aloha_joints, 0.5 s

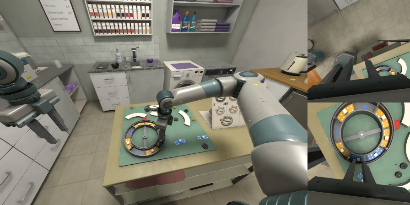R joints 95 40 -102 126 -92 80 29, 481 -164 911, 0 0 -100, 83 -55 0, 24. L joints 115 55 -96 124 -70 94 -41, 471 273 1090, 0 0 -100, 94 -34 0, 44. Torso joints 687. Base. Camera 140 -21 1427, 78 -21 -60, -26 -97 0
[2.010, 0.965, -1.672, 2.166, -1.224, 1.646, -0.715, 0.34, 1.666, 0.706, -1.785, 2.199, -1.606, 1.403, 0.505, 0.19, 0.687, 0.000, 0.000, 0.000]

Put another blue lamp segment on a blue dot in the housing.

[2.013, 0.965, -1.671, 2.163, -1.220, 1.649, -0.717, 0.34, 1.743, 1.014, -1.805, 2.270, -1.563, 1.443, 0.789, 0.25, 0.685, 0.000, 0.000, 0.000]
